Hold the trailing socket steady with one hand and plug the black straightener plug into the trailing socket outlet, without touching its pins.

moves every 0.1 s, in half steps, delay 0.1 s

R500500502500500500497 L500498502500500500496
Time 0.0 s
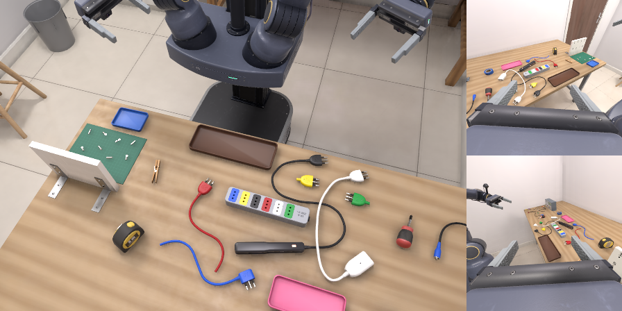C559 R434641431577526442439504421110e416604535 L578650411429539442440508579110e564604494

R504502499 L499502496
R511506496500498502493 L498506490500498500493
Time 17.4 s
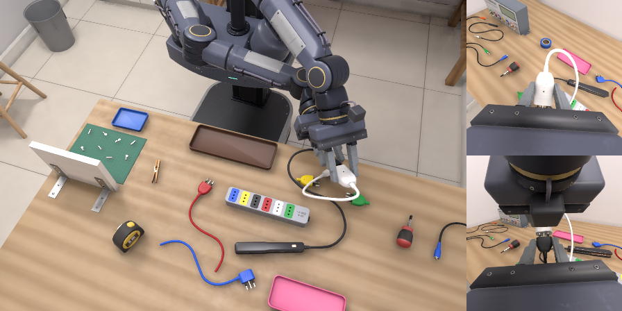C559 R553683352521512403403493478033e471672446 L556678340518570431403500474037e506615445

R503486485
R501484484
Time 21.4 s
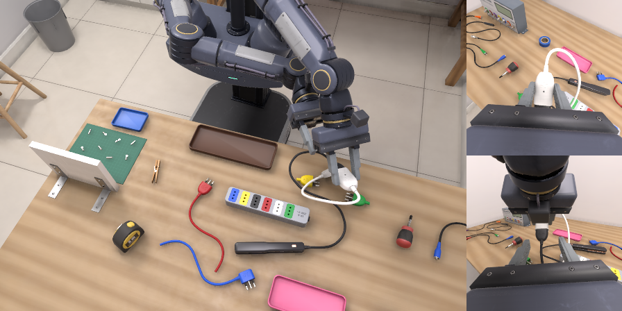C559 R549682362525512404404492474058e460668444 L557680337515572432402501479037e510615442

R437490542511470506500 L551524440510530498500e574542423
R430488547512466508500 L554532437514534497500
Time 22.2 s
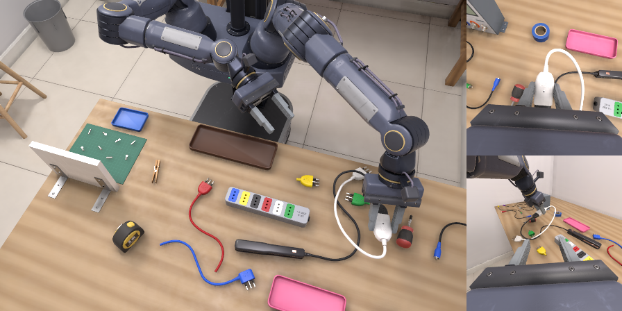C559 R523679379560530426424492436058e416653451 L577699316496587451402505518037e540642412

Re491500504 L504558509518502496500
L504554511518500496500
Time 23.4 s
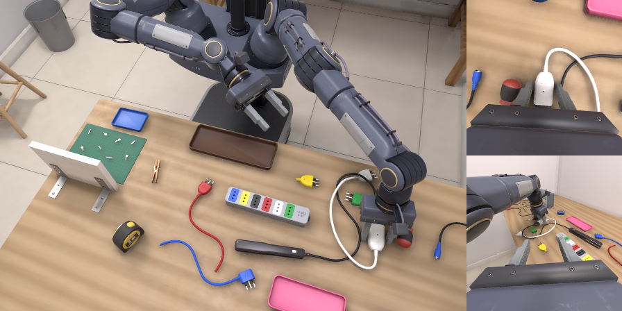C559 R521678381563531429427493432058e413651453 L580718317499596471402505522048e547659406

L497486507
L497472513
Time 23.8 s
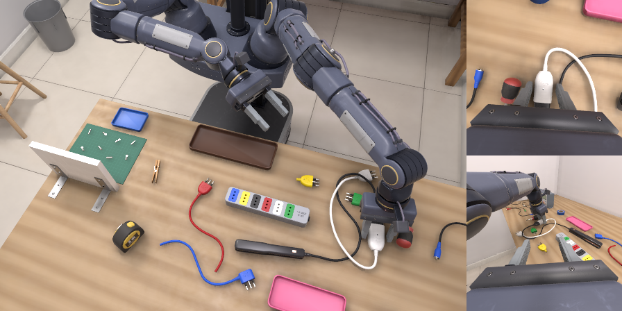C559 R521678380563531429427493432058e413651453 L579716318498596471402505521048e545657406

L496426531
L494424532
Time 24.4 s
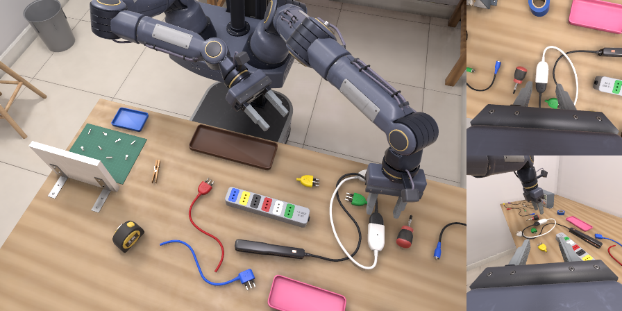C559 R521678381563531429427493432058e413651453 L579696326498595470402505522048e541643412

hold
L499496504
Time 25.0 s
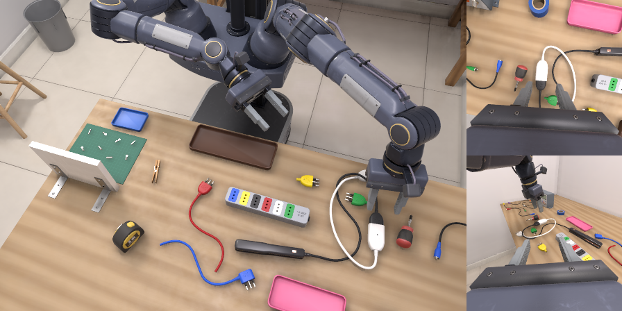C559 R521678381563531429427493432058e413651453 L578693327498596471402505522048e541642413

hold
hold
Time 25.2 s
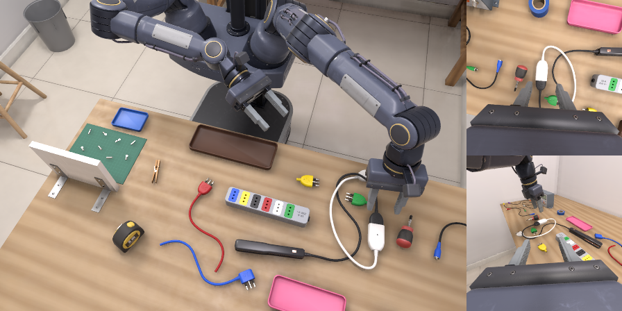C559 R521678381563531429427493432058e413651453 L578693327498596471402505522048e541642413

hold
hold
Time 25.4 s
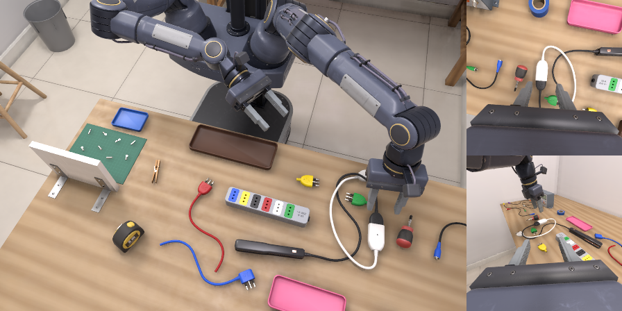C559 R521678381563531429427493432058e413651453 L578693327498596471402505522048e541642413

done
